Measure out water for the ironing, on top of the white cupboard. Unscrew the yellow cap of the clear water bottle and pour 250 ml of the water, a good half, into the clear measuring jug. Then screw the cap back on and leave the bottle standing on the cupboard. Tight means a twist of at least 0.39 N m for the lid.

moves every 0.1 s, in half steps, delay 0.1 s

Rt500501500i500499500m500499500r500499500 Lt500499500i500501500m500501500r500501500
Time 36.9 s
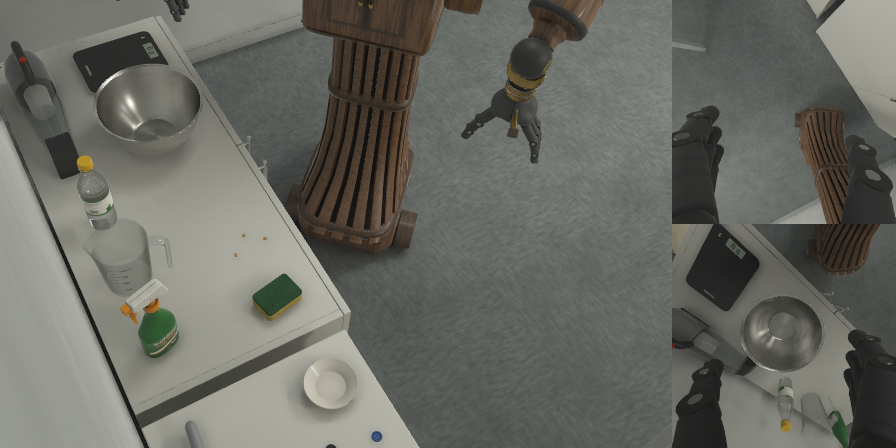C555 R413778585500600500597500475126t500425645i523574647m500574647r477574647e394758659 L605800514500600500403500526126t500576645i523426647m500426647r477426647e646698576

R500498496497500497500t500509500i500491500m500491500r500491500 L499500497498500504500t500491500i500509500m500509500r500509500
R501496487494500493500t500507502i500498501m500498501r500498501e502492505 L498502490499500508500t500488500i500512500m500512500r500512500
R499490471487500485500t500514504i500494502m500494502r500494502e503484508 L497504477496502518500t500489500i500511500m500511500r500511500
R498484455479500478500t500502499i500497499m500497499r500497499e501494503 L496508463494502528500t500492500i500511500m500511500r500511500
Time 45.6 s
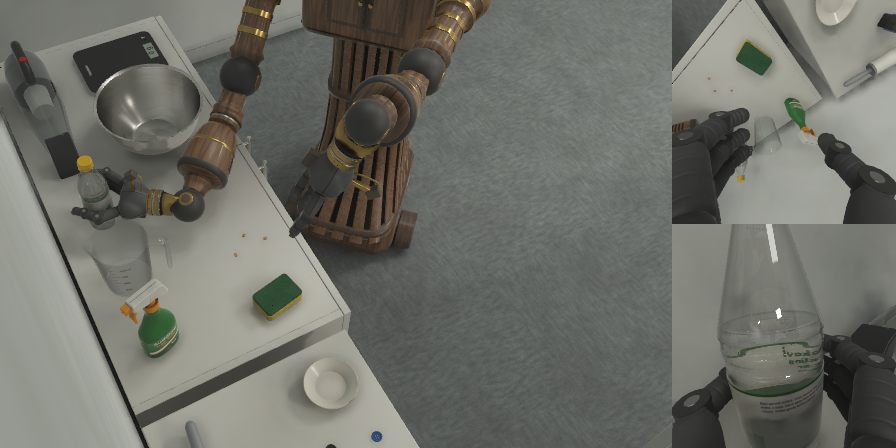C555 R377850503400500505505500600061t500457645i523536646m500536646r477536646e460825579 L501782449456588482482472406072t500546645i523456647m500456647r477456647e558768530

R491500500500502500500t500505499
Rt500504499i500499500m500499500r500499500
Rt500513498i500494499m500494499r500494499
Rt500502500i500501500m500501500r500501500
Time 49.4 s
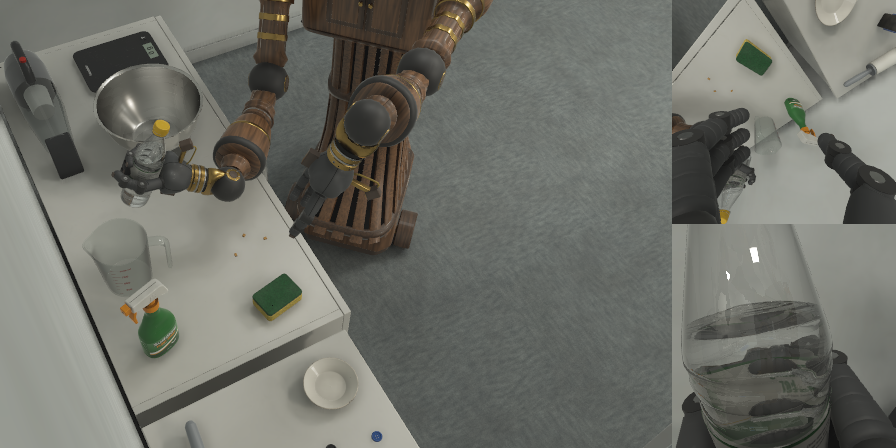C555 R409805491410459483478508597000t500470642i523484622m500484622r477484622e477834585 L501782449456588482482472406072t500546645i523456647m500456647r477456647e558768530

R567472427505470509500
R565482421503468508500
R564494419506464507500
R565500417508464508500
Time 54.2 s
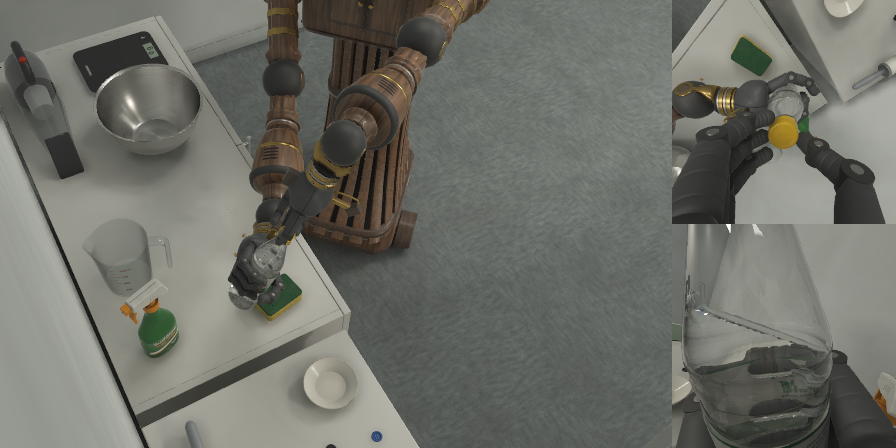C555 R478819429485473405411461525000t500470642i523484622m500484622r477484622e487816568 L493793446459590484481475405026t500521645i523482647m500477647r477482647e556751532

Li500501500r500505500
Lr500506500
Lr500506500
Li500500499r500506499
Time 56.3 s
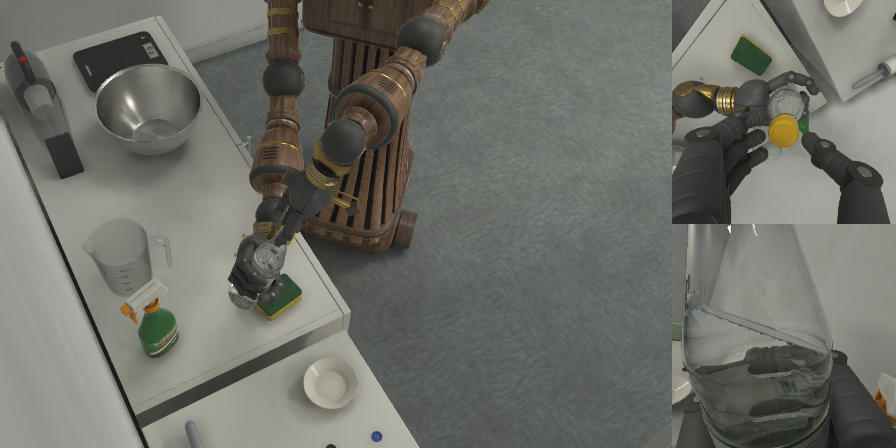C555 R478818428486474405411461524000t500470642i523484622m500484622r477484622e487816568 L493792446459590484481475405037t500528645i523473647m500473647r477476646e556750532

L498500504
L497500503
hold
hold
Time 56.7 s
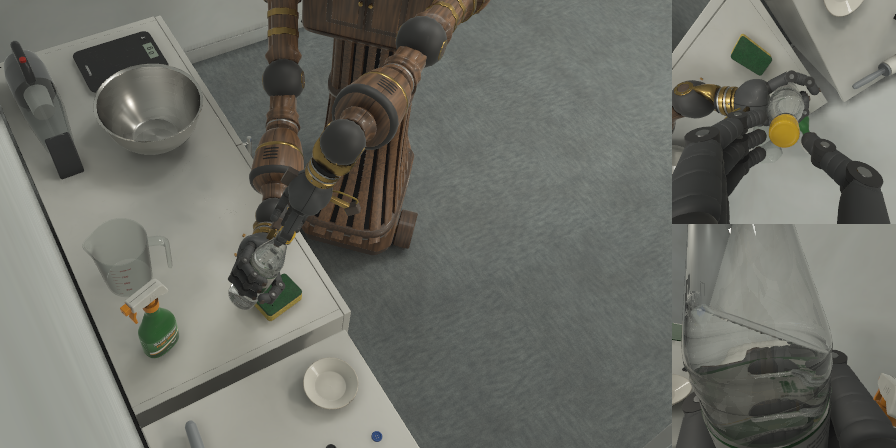C555 R478818429486474405411461524000t500470642i523484622m500484622r477484622e487816568 L493792447459590484481475405037t500528645i523473647m500474647r477474646e556751532

hold
Lt500496500i500505500m500505500r500504500
Lt500488500i500512500m500512500r500512500
Li500512500m500512500
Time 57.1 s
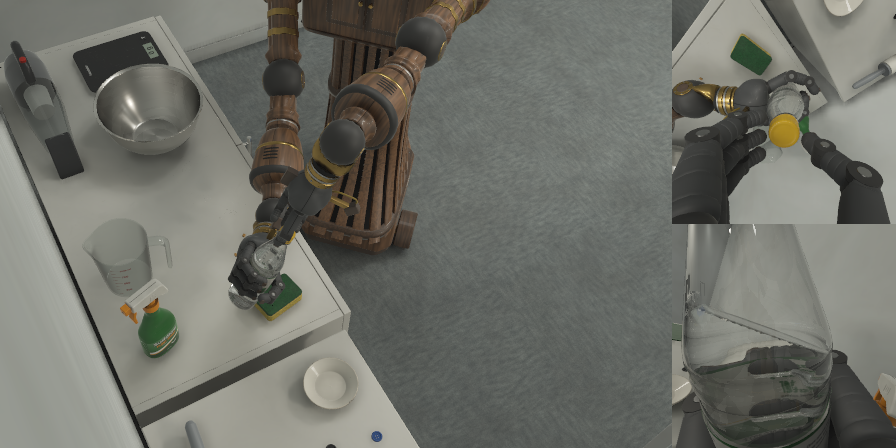C555 R478818429486474405411461524000t500470642i523484622m500484622r477484622e487816568 L493792447459590484481475405035t500527645i523474647m500475647r477474646e556751532

Lt500488500i500511500m500511500r500511500
Lt500492496i500503498m500505497r500502498
R501496503 Lt500478488i500511494m500513493r500507495
Lt500473485i500514493m500516492r500508495
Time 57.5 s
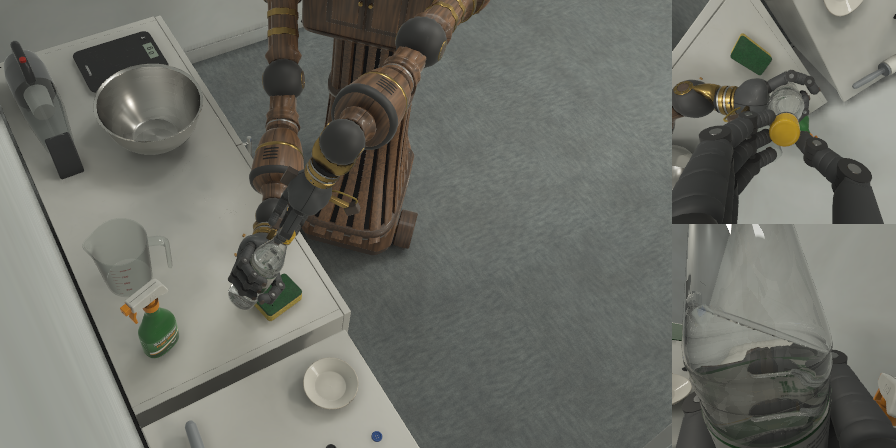C555 R478818428485474405411461524000t500470642i523484622m500484622r477484622e487816568 L493792447459590484481475405022t500520646i523482648m500481648r477486646e556751532

Lt500477488i500514494m500516494r500506497
Lt500477489i500518494m500519494r500505499
Lt500474487i500520493m500521493r500505499
Lt500471483i500522491m500523491r500506498
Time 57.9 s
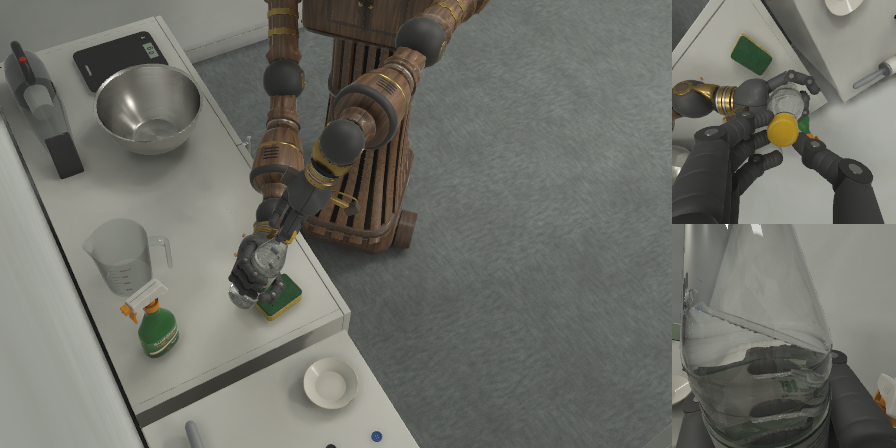C555 R478818429486473405411461524000t500470642i523484622m500484622r477484622e488816569 L493793447459590484481475405018t500517643i523481646m500481646r477493642e556751532

Lt500476488i500518494m500518494
Lt500492497i500506498m500506498r500499500
Lt500501500i500499500m500499500r500495501
Lt500503500i500498500m500498500r500494502
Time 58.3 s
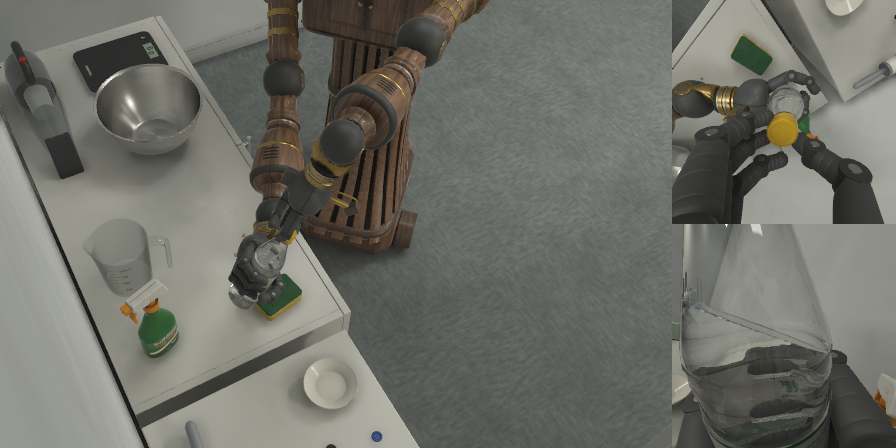C555 R478818429486473405411460524000t500470642i523484622m500484622r477484622e488816569 L493793447459590484481475405019t500517643i523480647m500480647r477498640e556751532

Lt500503500i500497500m500497500r500494502
Lt500503500i500496500m500497500r500494501
Lt500508501i500494500m500495500r500486503
Li500496500r500485504
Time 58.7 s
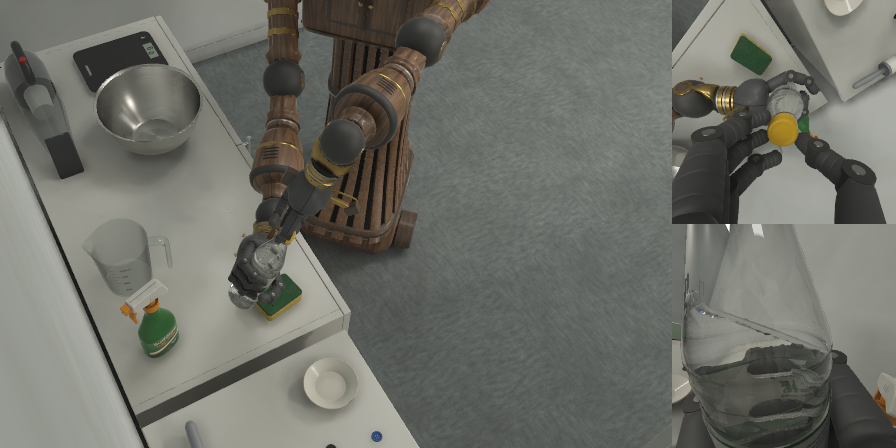C555 R478819429486474405411461524000t500470642i523484622m500484622r477484622e488816569 L493792447459590484481475405026t500521644i523477647m500477647r477491642e556751532

Lm500498499r500487503
Lr500492502
hold
L504496502e501514498
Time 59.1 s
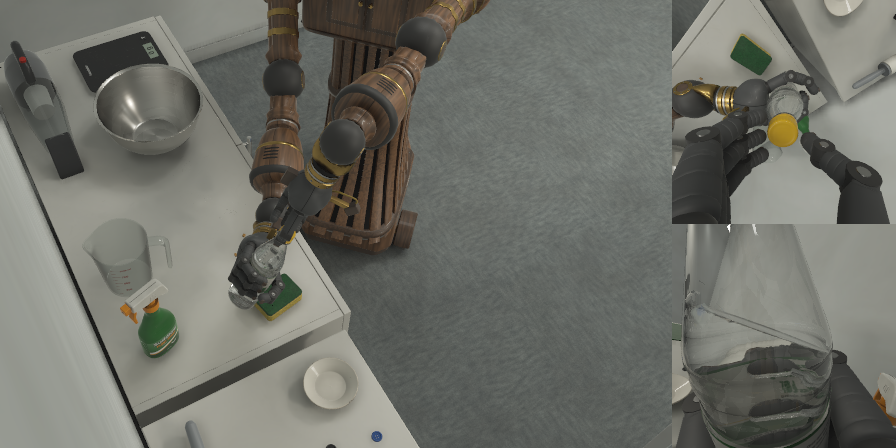C555 R478818429486474405411461524000t500470642i523484622m500484622r477484622e488816569 L493792447459590484481475405036t500527645i523473647m500474647r477476646e556751532

L506496501e502524496
Le502518496
Lr500499500
hold
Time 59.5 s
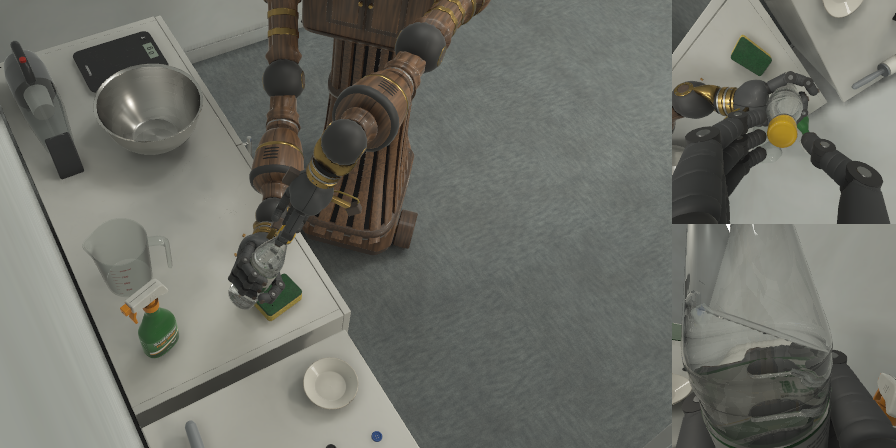C555 R478818429486474405411461524000t500470642i523484622m500484622r477484622e488816569 L494792446459590484481475405036t500528645i523473647m500474646r477474646e556754531

hold
Lt500492500i500510499m500508500r500508500
Lt500489500i500513499m500511500r500511500
Lt500488500i500513499m500511500r500512500
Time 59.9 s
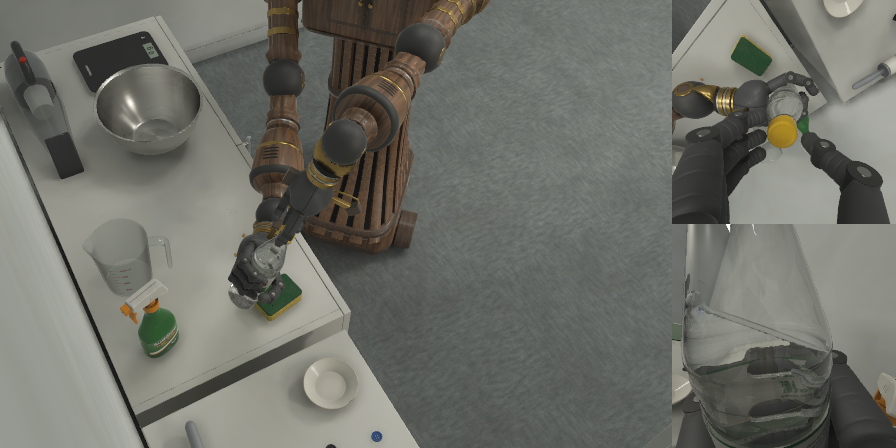C555 R478818429486474405411461524000t500470642i523484622m500484622r477484622e488816568 L494792446459590484481475405034t500526645i523475647m500475646r477475646e556754531

Lt500497500i500500499m500500499r500501500
Lt500498498i500498499m500502498
Lt500496497i500500499m500504498r500498499
Lt500497498
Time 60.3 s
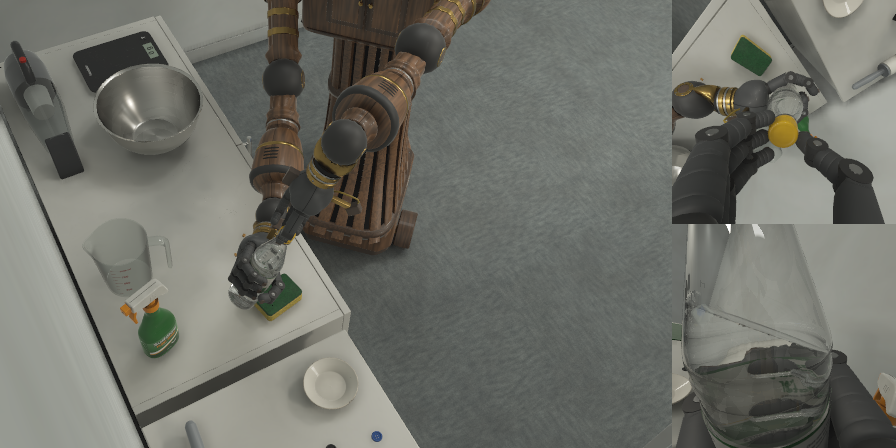C555 R478818429485474405411461524000t500470642i523484622m500484622r477483622e488816568 L494792446459590484481475405026t500521645i523481646m500477647r477482647e556754531

Lt500495499i500504500m500507499r500502500
Lr500502500
hold
hold
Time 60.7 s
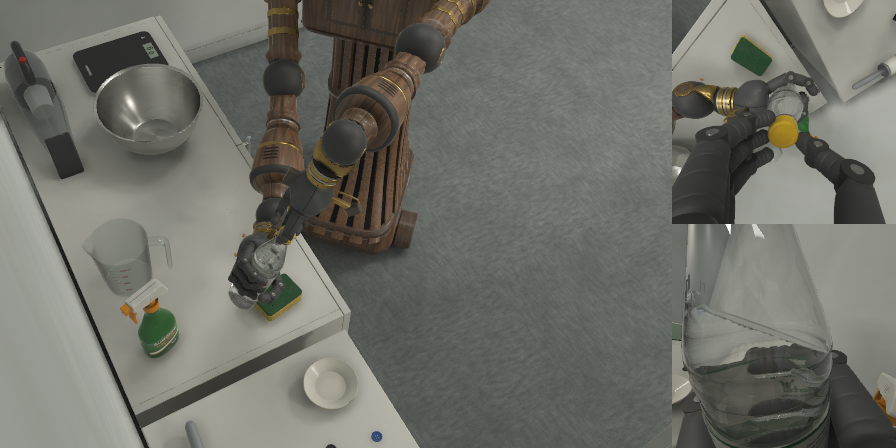C555 R478818429485474405411461524000t500470642i523484622m500484622r477483622e488816568 L494792446459590484481475405024t500520645i523483647m500478647r477484646e556754531

Lt500488496i500506498m500509498r500504499
L502498501t500479491i500511496m500514495r500509497
Lt500474487i500514495m500518494r500511496
Li500515494m500519493
Lt500473485i500517493m500521492r500506497
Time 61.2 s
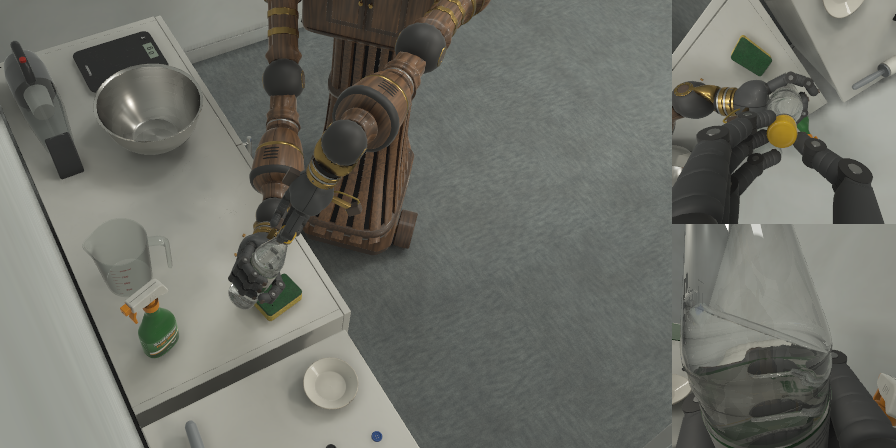C555 R478818429485473405411461525000t500470642i523484622m500484622r477484622e488816568 L494792446459590484481475405022t500518644i523483646m500478647r477493643e556754531

Lt500470483i500519492m500524491r500505497
Lt500467480i500521490m500526489r500506497
Lt500468481
Lr500502500
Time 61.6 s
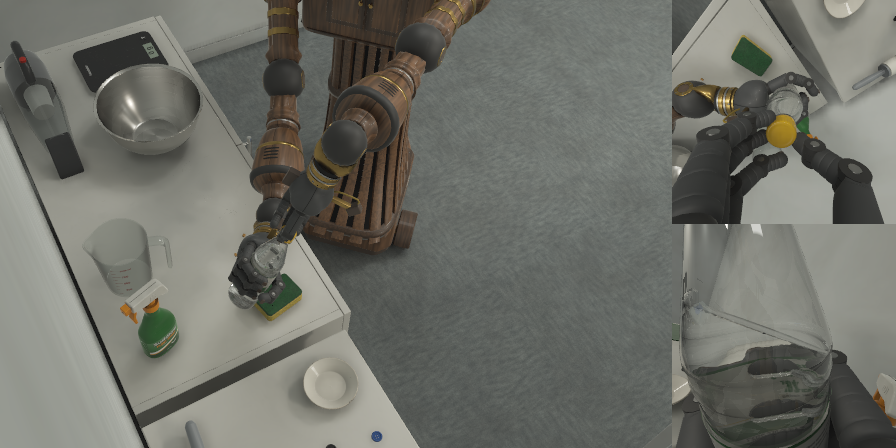C555 R478818429485473405412461525000t500470642i523484622m500484622r477484622e488816568 L494792446459590485481475405021t500516643i523482646m500478647r477499640e556754531

hold
hold
L502496501502494501500
L502496501504492502500
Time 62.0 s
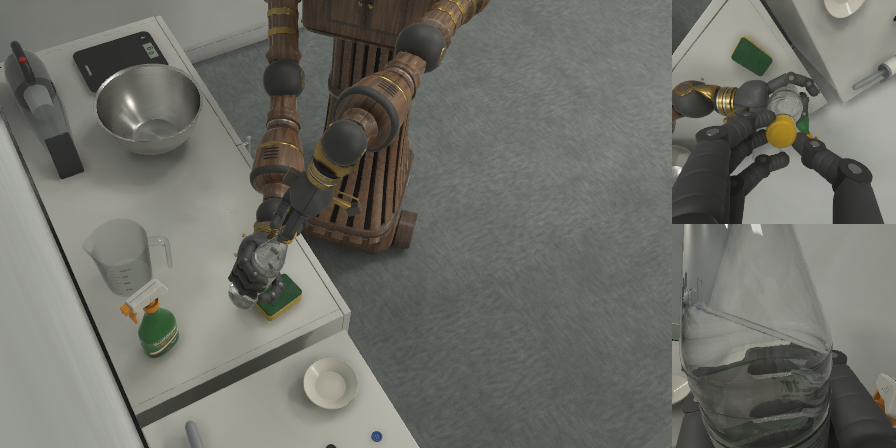C555 R478818429485473405412461525000t500470642i523484622m500484622r477484622e488816568 L494792446459590485482475405021t500516643i523482646m500478647r477500640e556754531

hold
hold
hold
R499496502500498500500 L501498498497498501500
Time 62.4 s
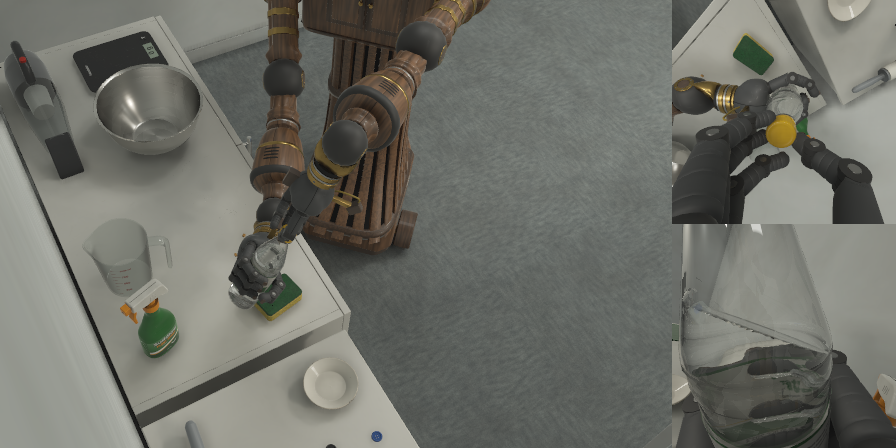C555 R478818429485473405412461525000t500470642i523484622m500484622r477484622e488816568 L494792446459590485485477404021t500516643i523482646m500478647r477500640e556753531

R498496504499498502500 L502498501497496503500
R498494505 L504498506498494505500
R499494506499498502500 L504498506501488507500t500470483i500523490m500528489
L503496503507482505500
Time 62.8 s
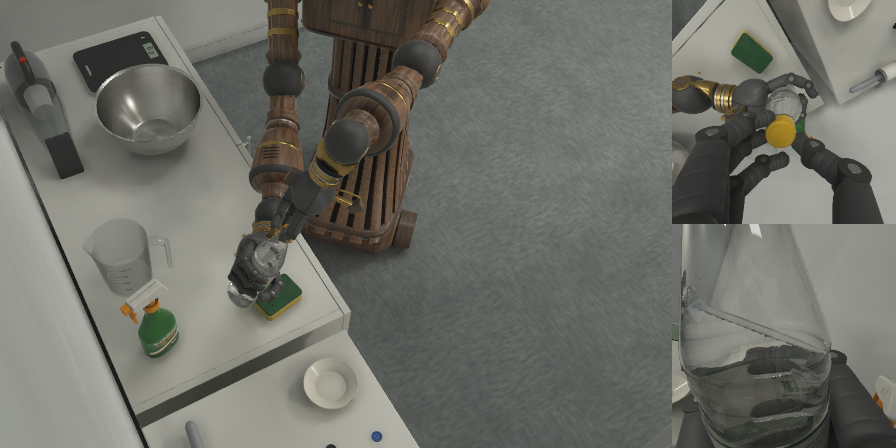C555 R478818429486472405412459525000t500470642i523483622m500484622r477484622e487817569 L494792447457589483489476404021t500516643i523482646m500477647r477500640e556764531

L504496502509478504500
L502498501510474507500
L503498499512470507500
L503498497515468506500
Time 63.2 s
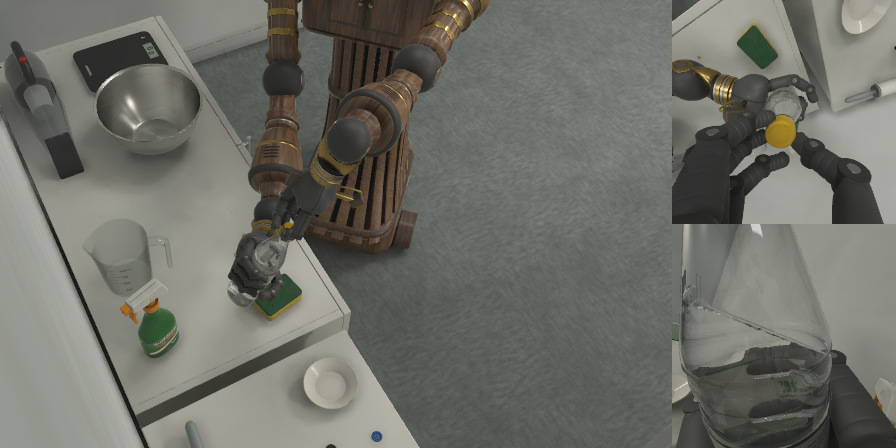C555 R478818430488472405412459524000t500470642i523483622m500483622r477483622e487817569 L494792447456588482506483402020t500515643i523482646m500477647r477500640e556767531

L503496497515468506500
L503496499515468506500
L503496499515468506500
L503498499515468506500
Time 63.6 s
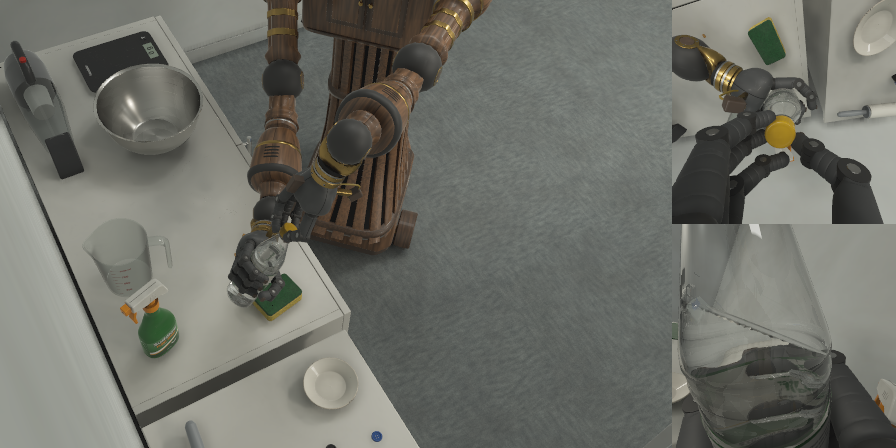C555 R478818429489472405412458523000t500471642i523483621m500483621r477483621e487817569 L495792446457588482527494404021t500515643i523482646m500477647r477500640e556766531

L503498499514466508500
L503498499514466508500
L504498500515468506500
L504496500513470506500
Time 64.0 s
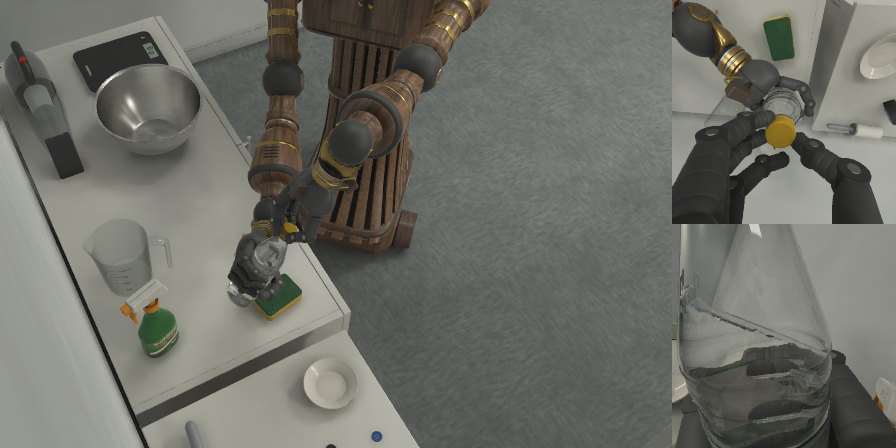C555 R478818430487472405412459524000t500471642i523483621m500483621r477483621e487817569 L495792446456588482548506413020t500515643i523482646m500477647r477500640e556767531

L503498499511472505500
L503498499507482503500
hold
Lt500471484i500524490m500528488
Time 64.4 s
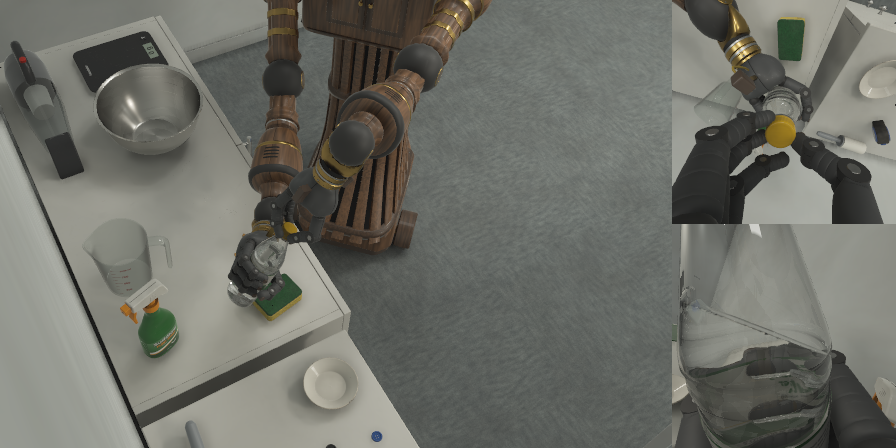C555 R478817430487471405412459524000t500471642i523483621m500483621r477483621e487817569 L495792446456588482561515422020t500515643i523482646m500477647r477500640e557766530

hold
L502498501500496500500
L503498499507480503500
L504498500519458506500
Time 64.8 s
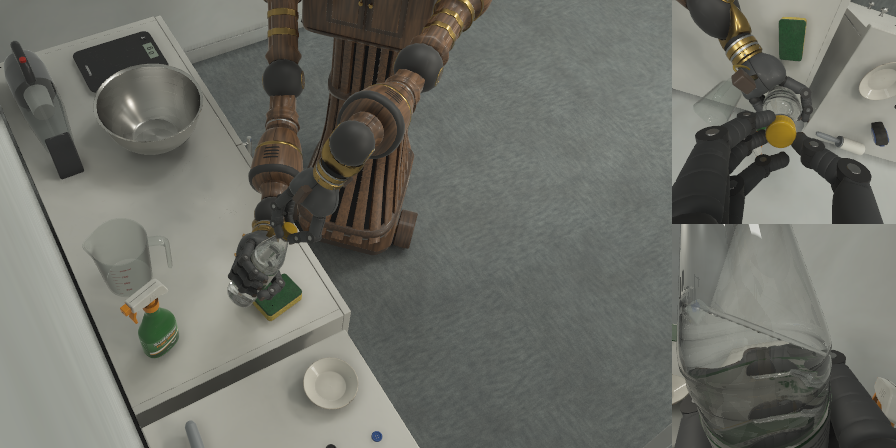C555 R478817430487472405412459525000t500472642i523483621m500483621r477483621e487817569 L495792446456588482563517424020t500516643i523482646m500478647r477500640e557766530

L506500501530436511500
L508500501539418515500
L508500501543410517500
L508500501545408517500
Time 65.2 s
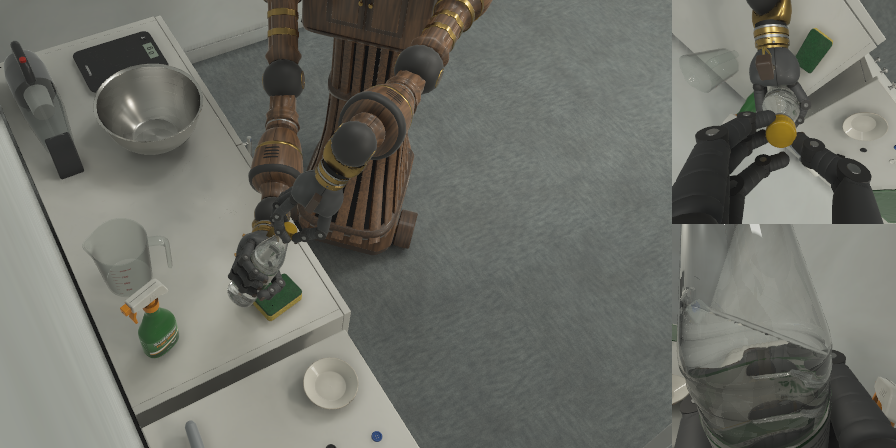C555 R478817430487472405412459524000t500472642i523483621m500483621r477483621e487817569 L497793446456588482588538471020t500516643i523482646m500478647r477500640e557767530

L507500503545408517500
L507500505543408517500
L505500509543410517500
L504500511545410517500
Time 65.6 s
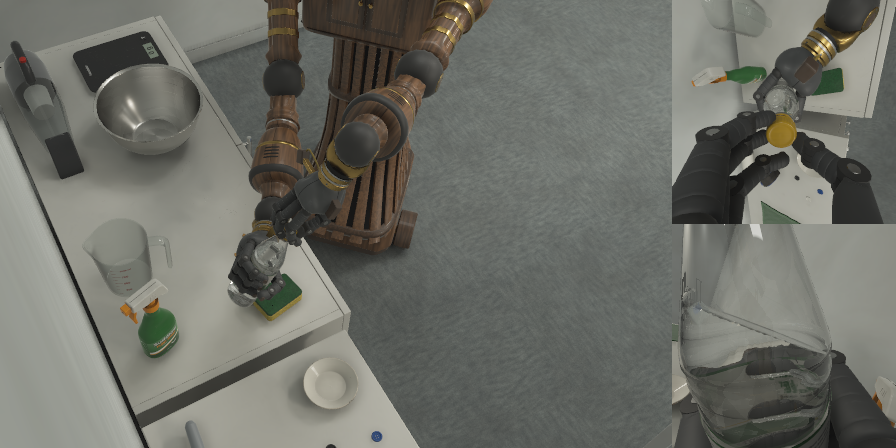C555 R478818430487472405412459524000t500472642i523483622m500483621r477483621e488817569 L498793446456588482576547545020t500516644i523483646m500478646r477500640e558770530

L502498510545408517500
L500498509545408517500t500472485i500522491m500526490r500499500
L500498509545410517500t500478489i500519492m500523491r500496501
L500498511545410517500t500481491i500517493m500521492r500495502
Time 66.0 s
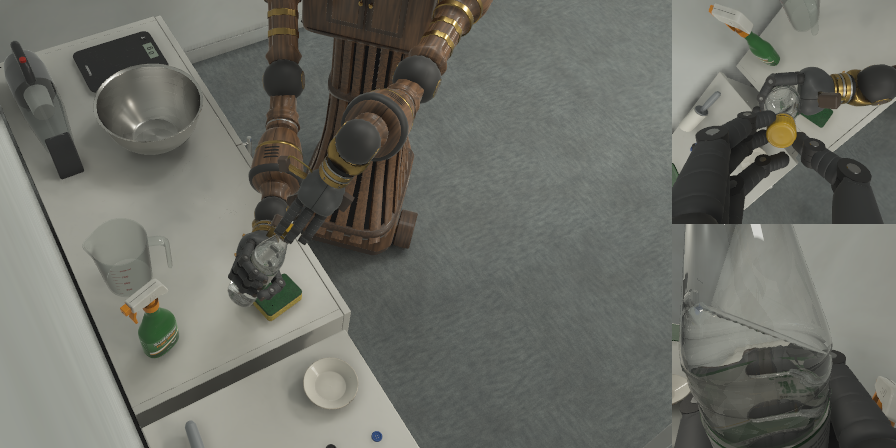C555 R478818430487472405412460524000t500472642i523483622m500483621r477482621e488817570 L498794448456588481521530593020t500516644i523483646m500478646r477500640e557774531

L498496510547410518500t500480491
L497494507547410518500
L497492507545410517500t500476488i500518493m500522491r500501500
L495492507545408517500
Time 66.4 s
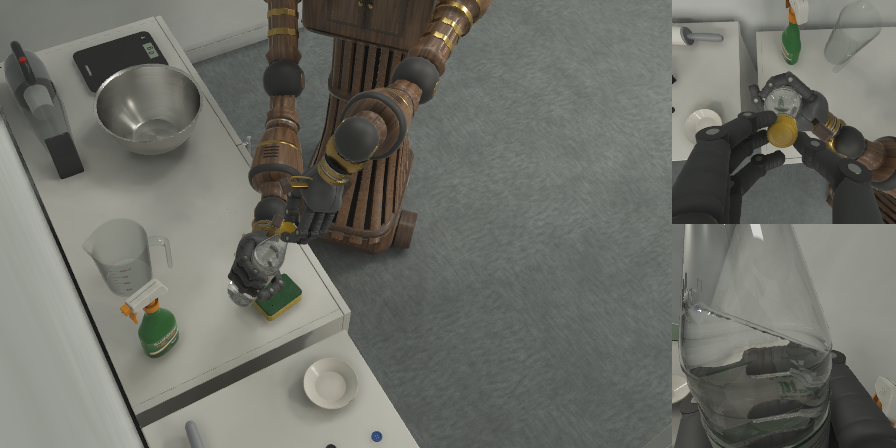C555 R478818430487472405412459524000t500472642i523483622m500483621r477483621e487817570 L497793449456588482455496589021t500517644i523483645m500479646r477495642e557776531

L496494505545408517500t500477489i500517493m500521492r500501500
L495492502544410519500t500474486i500519492m500523491r500502499
L496492500544410519500t500470484i500521491m500525490r500503498
L496492500544410519500t500474487i500519492m500523491r500501499
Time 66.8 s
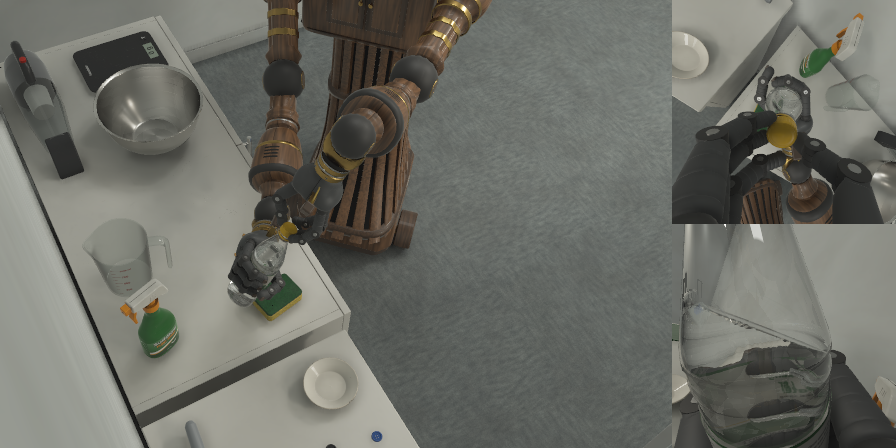C555 R478817430487472405412459524000t500472642i523483622m500483621r477482621e488817569 L496793450456588482413464535021t500517644i523483645m500479646r477497641e556775532

L496492500545408517500t500471484i500521491m500525489r500502499
L496494498545412517500t500470483i500522490m500527489r500502499
L496496498535428515500
L499496497524448510500
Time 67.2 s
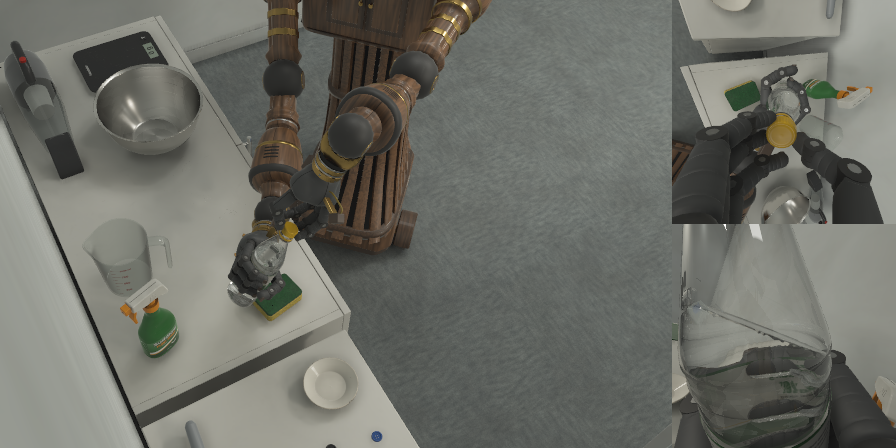C555 R478818430487472405412459524000t500472642i523483622m500483621r477483621e488817569 L495792449457588482420453463020t500516644i523483645m500478646r477500640e555772531

L502494501513472506500
L505488502
L507486503
L507486503500500500500
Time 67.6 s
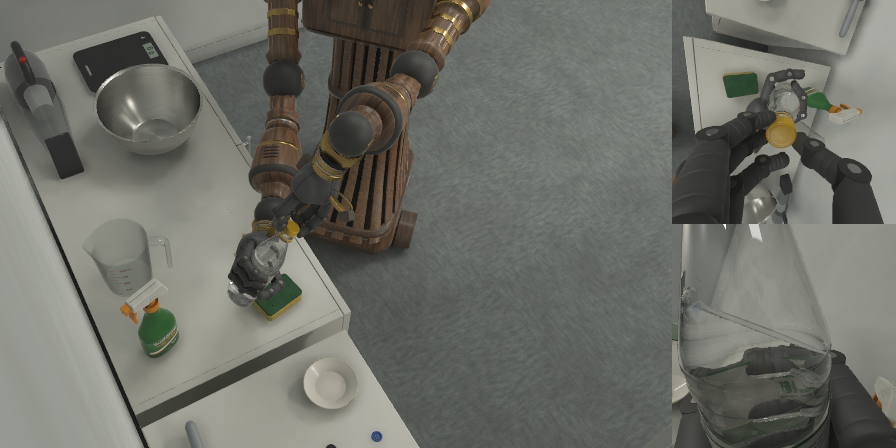C555 R478818430487472405412459524000t500472642i523483621m500483621r477483621e487817569 L495790449457588482430454446020t500516643i523483645m500478647r477500639e556772531

L505492504t500473486i500522491m500526489r500499501
R500496500500500500500 Lt500478490i500519493m500523491r500496502
R500496500 L501498503t500481492i500517494m500521492r500495503
Li500517493
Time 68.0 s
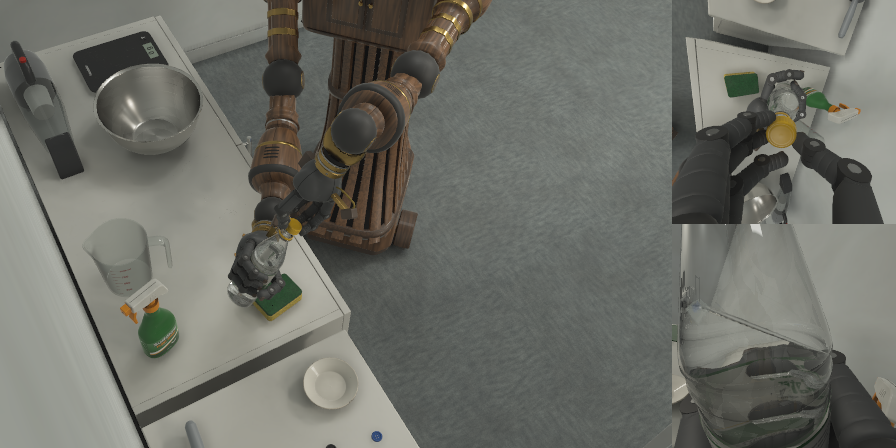C555 R478817430487471405412459525000t500472642i523483621m500483621r477483621e487817569 L496789449457588482430454446021t500517644i523483646m500478647r477498641e556771531

Lt500480491r500498501
hold
hold
L500498504
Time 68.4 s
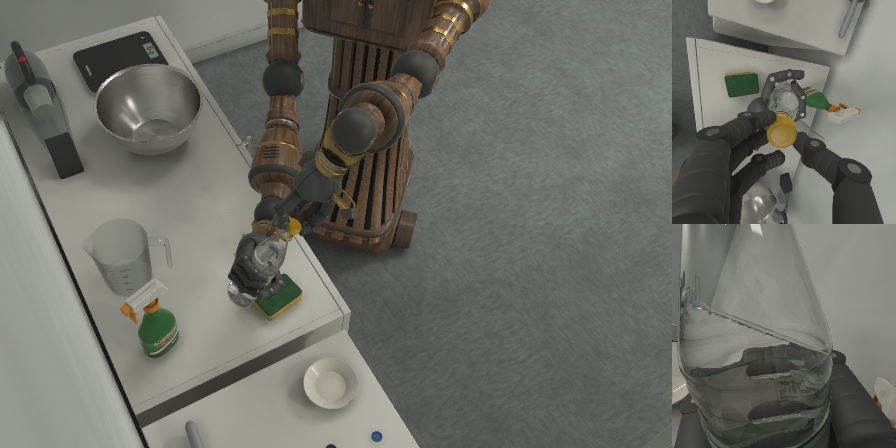C555 R478818430487471405412459525000t500472642i523483621m500483621r477483621e487817569 L496789449457588482430454446021t500517644i523483646m500478647r477495642e556771531

hold
L501498503
hold
hold
